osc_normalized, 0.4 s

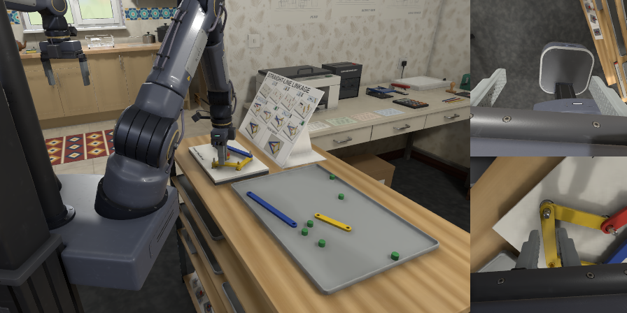R 432 -291 61, -1 0 -100, 100 -5 -1, 23. L 402 192 326, 0 0 -100, 0 -100 0, 110. Base. Camera -544 -484 536, 89 14 -42, 14 -99 -2

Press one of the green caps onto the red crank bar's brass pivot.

[-0.076, -0.244, 0.208, -0.002, -0.001, -0.176, 0.48, 0.000, 0.000, 0.000, 0.000, 0.000, 0.000, -1.00, 0.000, 0.000, 0.000]
